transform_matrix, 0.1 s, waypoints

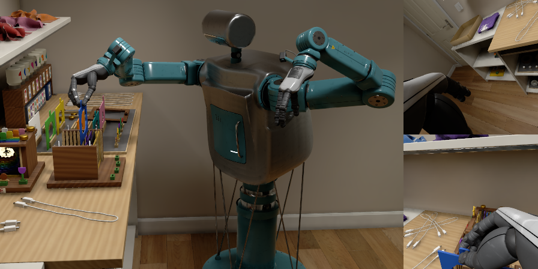R 712 9 246, 37 56 -74, 84 -54 2, 0, tips 15 40 124, 24 53 125, 7 54 125. L 297 469 246, 0 0 -100, -91 -42 0, 96, tips 15 12 123, 21 -106 124, 4 -106 125. Base. Camera 1285 1536 638, -53 -80 -30, -84 55 1
right matrix: 0.387 0.843 0.374 0.712 0.627 -0.537 0.565 0.009 0.677 0.016 -0.736 0.246; gripper: 0.000; thumb: 0.015 0.040 0.124; index: 0.024 0.053 0.125; middle: 0.007 0.054 0.125
left matrix: 0.422 -0.906 -0.002 0.297 -0.906 -0.422 -0.002 0.469 0.001 0.002 -1.000 0.246; gripper: 0.096; thumb: 0.015 0.012 0.123; index: 0.021 -0.106 0.124; middle: 0.004 -0.106 0.125
base: 0.000 0.000 0.000

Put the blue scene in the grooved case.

right matrix: 0.387 0.843 0.373 0.712 0.627 -0.537 0.564 0.009 0.676 0.016 -0.736 0.236; thumb: 0.016 0.049 0.121; index: 0.023 0.048 0.123; middle: 0.006 0.048 0.122
left matrix: 0.413 -0.911 -0.001 0.296 -0.911 -0.413 0.002 0.469 -0.002 0.001 -1.000 0.245
